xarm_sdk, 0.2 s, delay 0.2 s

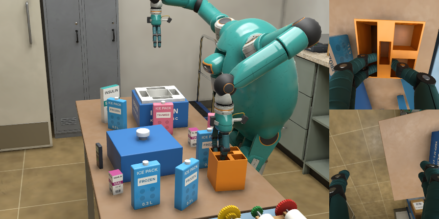R 371 -400 1096, 0 0 -100, 0 100 0, 126, tips 0 -75 146, 12 74 147, -12 74 147. L 258 573 912, 0 -1 -100, -4 100 -1, 19, tips 0 19 145, 12 -18 146, -12 -17 146. Base. Camera 598 1739 1504, -12 -93 -34, -99 12 1
right.set_servo_cartesian([371.2, -399.6, 1096.2, -179.9, -0.1, 179.9])
right.set_gripper_position(850)
right.move_thumb(0.0, -74.9, 145.6)
right.move_index(11.5, 73.7, 146.7)
right.move_middle(-11.5, 73.7, 146.7)
left.set_servo_cartesian([257.5, 572.6, 911.6, -179.6, -0.1, -177.8])
left.set_gripper_position(127)
left.move_thumb(0.0, 18.6, 144.6)
left.move_index(11.5, -17.6, 146.1)
left.move_middle(-11.5, -17.3, 146.1)
base.move(0.0, 0.0, 0.0)

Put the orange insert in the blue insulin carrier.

right.set_servo_cartesian([371.0, -399.8, 1096.3, -179.9, -0.1, 179.9])
left.set_servo_cartesian([257.3, 572.4, 994.4, -179.7, 0.0, -177.8])
left.set_gripper_position(26)
left.move_thumb(0.0, -6.0, 132.9)
left.move_index(11.5, 2.2, 138.1)
left.move_middle(-11.5, 2.4, 138.2)
